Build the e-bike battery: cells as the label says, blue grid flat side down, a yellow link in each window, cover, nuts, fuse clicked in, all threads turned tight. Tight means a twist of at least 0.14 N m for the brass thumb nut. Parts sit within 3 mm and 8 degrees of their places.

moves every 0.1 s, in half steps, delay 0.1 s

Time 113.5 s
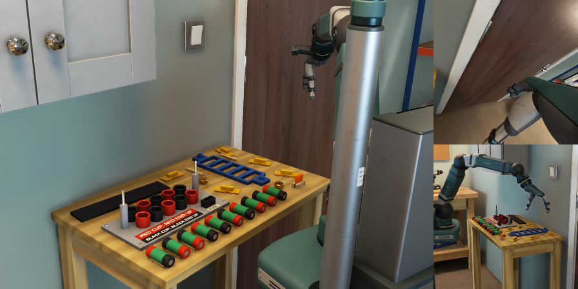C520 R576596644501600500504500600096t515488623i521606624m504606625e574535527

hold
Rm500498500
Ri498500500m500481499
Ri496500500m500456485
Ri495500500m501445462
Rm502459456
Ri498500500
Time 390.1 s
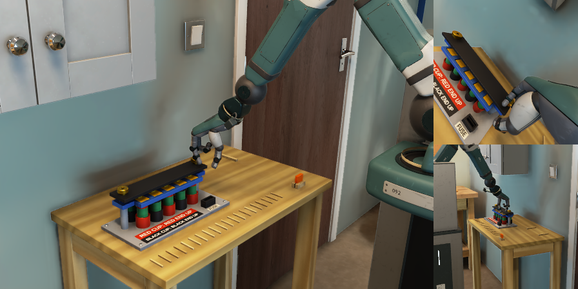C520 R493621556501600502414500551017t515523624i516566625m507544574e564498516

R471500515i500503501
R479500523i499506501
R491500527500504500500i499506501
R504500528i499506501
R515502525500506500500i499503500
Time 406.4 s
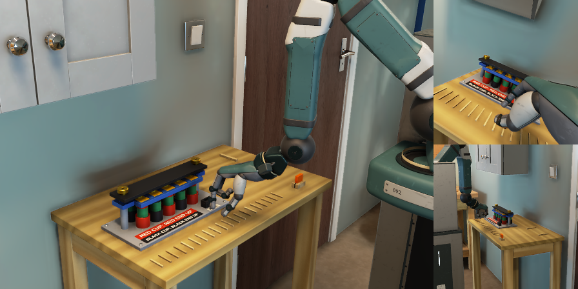C520 R504634521463591481428484567010t515529624i516565626m506544574e556505512

B454500499
B446500499
B438500499
B433500499
B430500499
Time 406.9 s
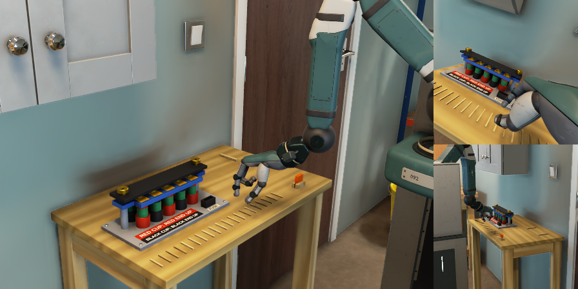C520 R522634541462591481428484567010t515529624i516565626m506544574e576504534

B429500499
B429500499
B431500499
B435500499
B442500499
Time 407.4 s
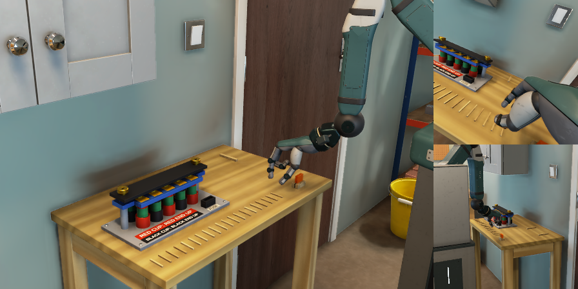C520 R547634568462591481428484568010t515529624i516565626m506544574e600505560

B449500500
B457500500
B467500500
B478500500
B489500500
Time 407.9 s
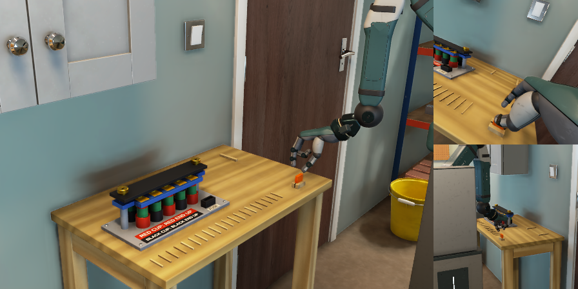C520 R563634585462591481428484568010t515529624i516565626m506544574e614505575

hold
hold
hold
hold
R499510498
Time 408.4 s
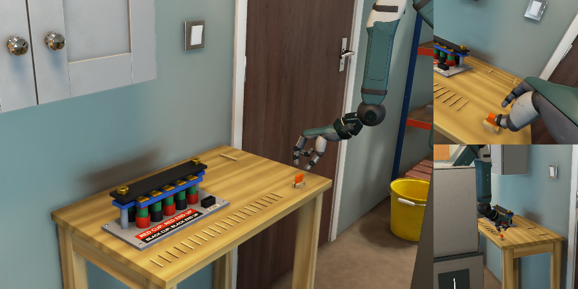C520 R563634586462591481428484568010t515529624i516565626m506544574e614505576

R498518494501498502500
R498514494
hold
hold
R500500500
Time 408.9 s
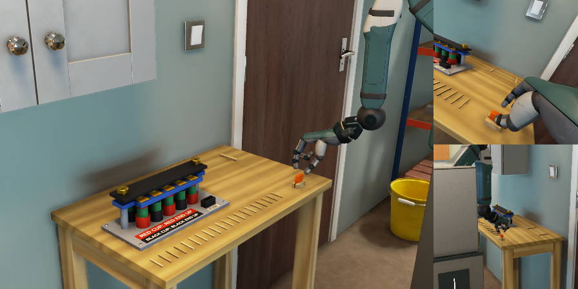C520 R563637585462591481428483567010t515529624i516565626m506544574e612507576

hold
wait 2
R496516501502498499500
R494530502504496499500
R496532499
R499522498
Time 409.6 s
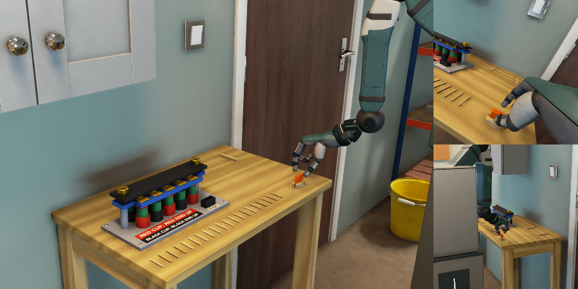C520 R562640585463591482427483566010t515529624i516565626m506544574e608511577

R500510500
hold
hold
R500500500t500505500i500494500
hold
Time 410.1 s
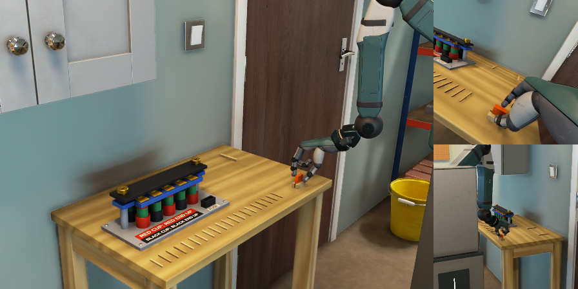C520 R562643585463591482426482565009t515530624i516564626m506544574e607513578

Rt500505500i500493500
Rt500505500i501493500
Rt500504500i501493500
Rt500501500
Rt500506498i501493497
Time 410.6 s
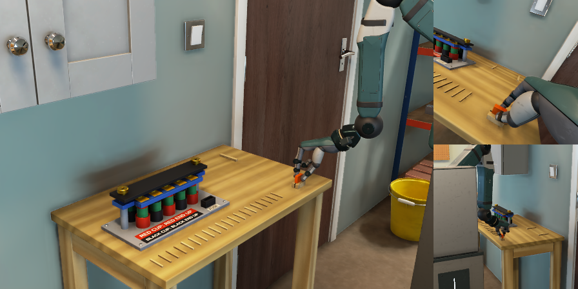C520 R562642585462591482426482565000t515535625i516556627m506544574e607513578

Rt501512496i502487495m500500497
R500500500t502517494i503484493
R500490500i503485494m500500497
R500480500t502517494i503484494m500500497
R500470500m500500497
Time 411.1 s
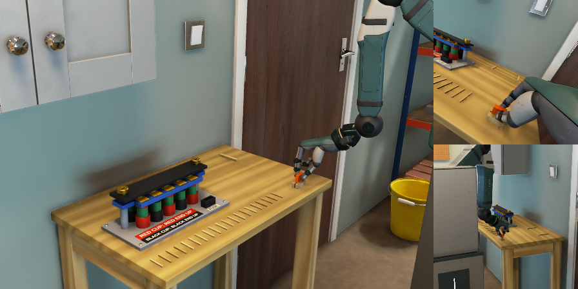C520 R562641585463591482426483565000t516536624i518554626m506544570e608511577

R500466500m500500497
R500462500
R500458500i501483493m500500497
R500464500
R500476500
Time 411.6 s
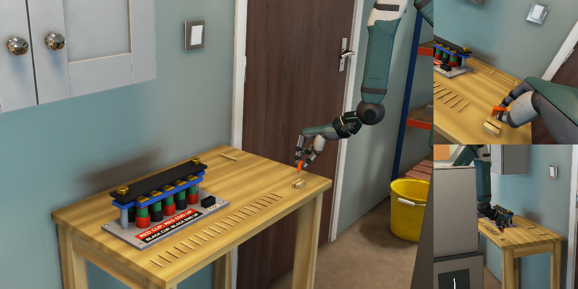C520 R562631585462591482427482565000t514537624i520554626m506544566e616502574

R500488500t505516495m500500497
hold
hold
Rt506516494m500501499
hold
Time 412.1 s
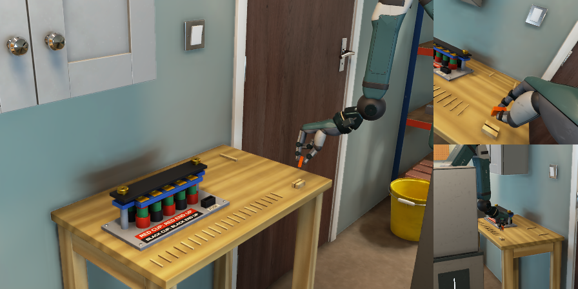C520 R562630585463591482426482565000t514537624i521554626m506544563e618501574

hold
hold
R500482500t507516494
R500460500
R500434500
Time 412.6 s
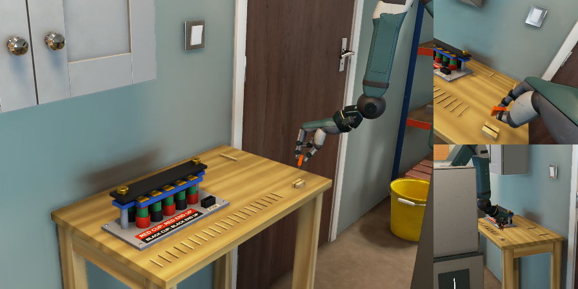C520 R562626585462591482427482565000t516536624i521554626m506545562e621498573

R502418499
R500406500
R500404500
R500412500
R500426500t506517494
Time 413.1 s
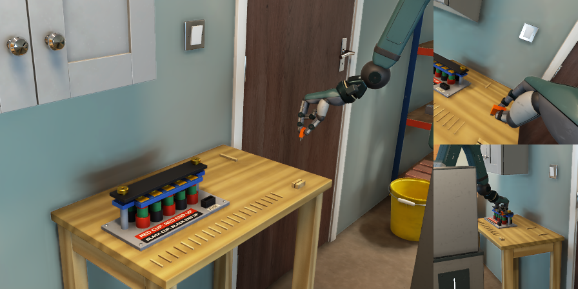C520 R562603585462591482427482566000t517536624i521554626m506545562e646485564

R500448500
R499468498
R498486499
R498496501
hold
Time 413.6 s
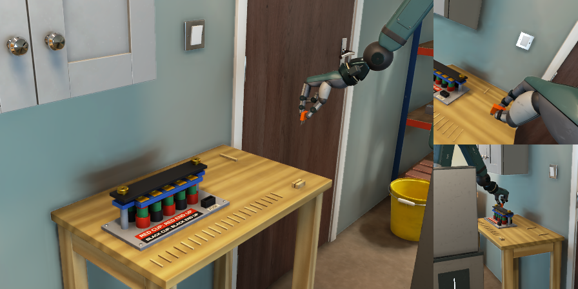C520 R562596585463591482426482565000t518536624i521554626m506545562e654483562

hold
hold
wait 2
B503500500
B510500500
B522500500
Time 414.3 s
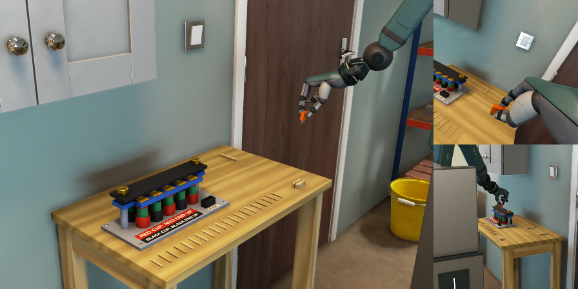C520 R562596584462591482427482566000t518536624i521554626m506545562e653483561

B534500500
B545500500
B554500500
B561500500
B566500501
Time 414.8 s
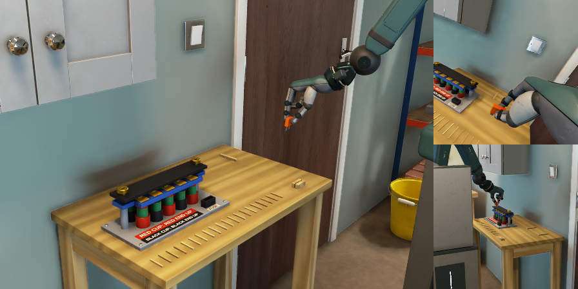C520 R546596567462591482427482566000t518536624i521554626m506545562e637483543

B569500501
B570500500
B569500500
B565500500
B559500501
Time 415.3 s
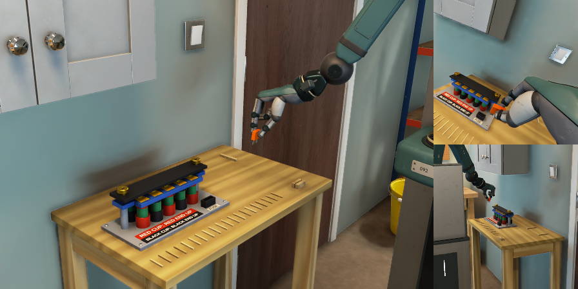C520 R521596540463591482426482565000t518536624i521554626m506545562e613483517

B552500500
B543500500
B532500500
B520500500
B509500500
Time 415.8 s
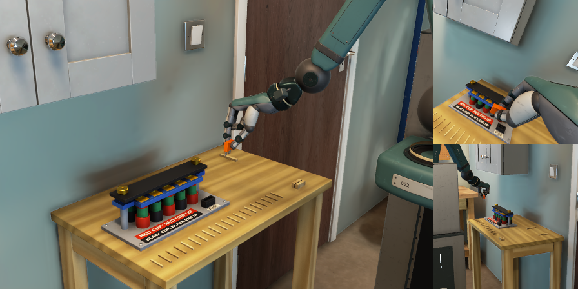C520 R508596525463591483426482565000t518536624i521554626m506545562e599483502

hold
hold
hold
hold
R496520514500502500500
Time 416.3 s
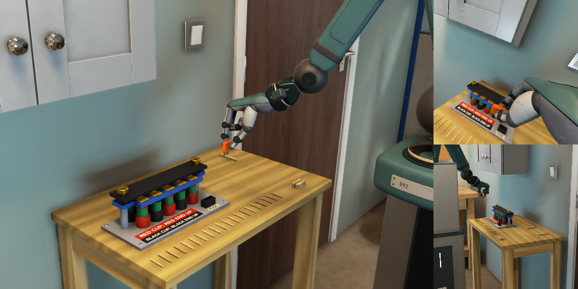C520 R507596525463591482426482565000t518536624i521554626m506545562e599483502

R492542529499506498500
R484566546499508498500
R479582558501510498500
R478594569501512498500
R479598571501512496500
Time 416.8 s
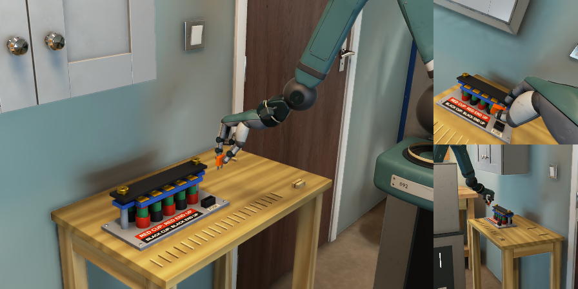C520 R503613537463592485431484571000t518536624i521554626m506545562e579490512

R481590566501510498500
R485578556501510498500
R487560541
R489546526
R490532515
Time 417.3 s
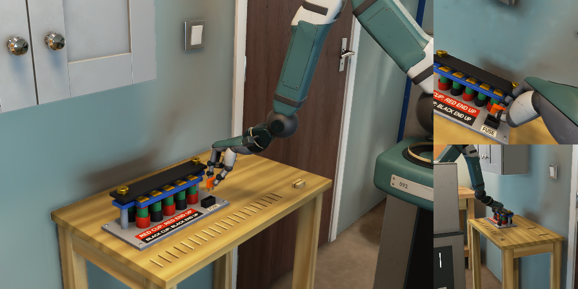C520 R499632549464593488435485575000t518536624i521554626m506545562e563504524

R490524509
R495514504
hold
hold
hold
hold
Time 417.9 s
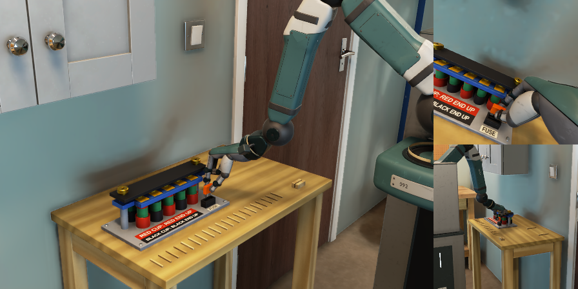C520 R498635550464593488436485575000t518536624i521554626m506545562e560507525

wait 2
R501504502495502497500
R499508504492504494500
R499510504494502493500
R500512500
R500512500
R500510500
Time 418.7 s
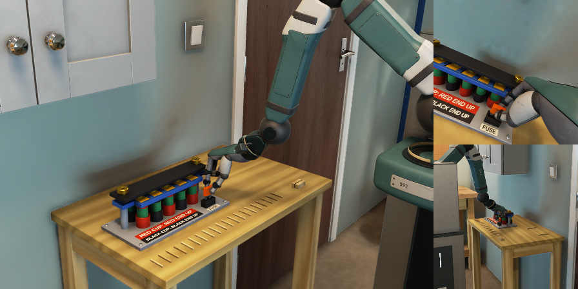C520 R498637551467593485436490576000t518536624i521554626m506545562e560508526

R500510500
R500510500
R500510500
R500512500
hold
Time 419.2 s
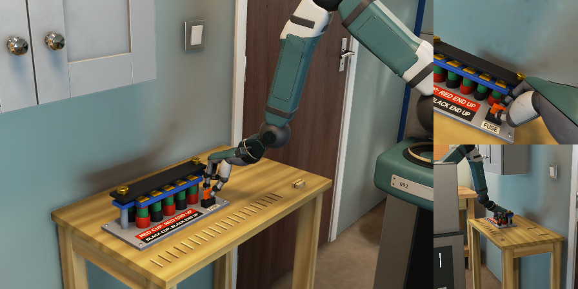C520 R498639551467593485436490576000t519536624i521554626m506545562e558510527

R502508499
hold
hold
hold
R501502502
R501500502t503513496i499486494
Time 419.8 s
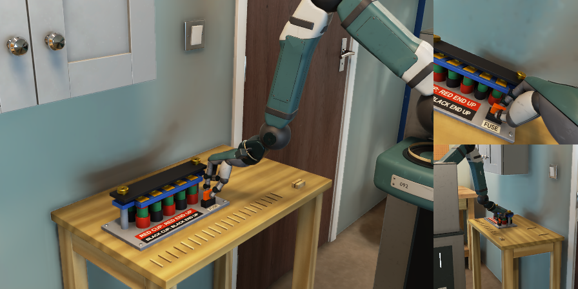C520 R498639550467593485436489576000t519536624i521554626m506545562e558510527

R500500500t501504499i499496499
Rt500499500i500501500
Rt501497500i501503500
Rt501496500i501504500
hold
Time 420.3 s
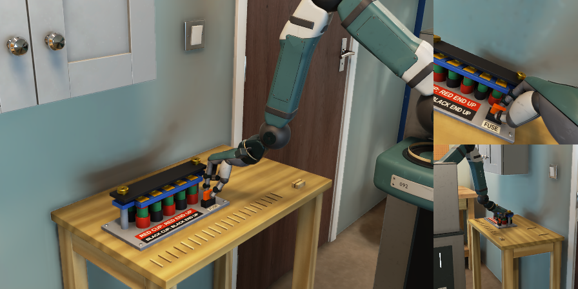C520 R498639550467593485436490576002t519534625i521557626m506545562e558510527

Rt499499500i499504500m500499502
Rt498501500i498502499m500499506
R502498499501500502500t497502500i497501499m500498507
R503488497506498507500m500499507
R504480493512496511500t498501500i497500500m500500506
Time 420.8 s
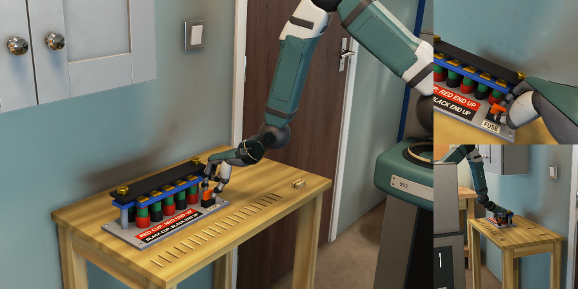C520 R498639550467593486436489576004t517533625i518560626m506543569e558510526

R506482486523488521500
R509490479532484526500
R507498479532484524500m500500501
R505504482526488519500m500500501
R503510489516494512500
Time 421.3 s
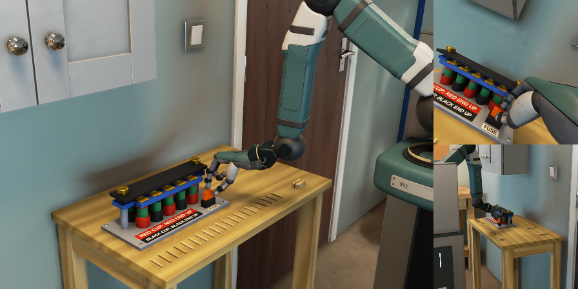C520 R499636547451587502433462564003t515533625i516560626m506543574e554515527

R500514494
R499514498501500502500
R499514498
R500518500
R500520500
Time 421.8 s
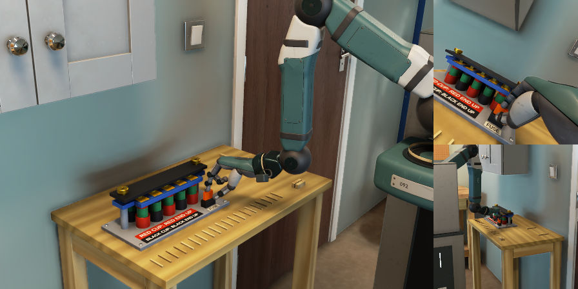C520 R499638546447585505434455560004t515533625i516562626m506543574e551519528

R500524500i499497499
R498526501
Ri499496499
R500518500i500496499
Ri500495499
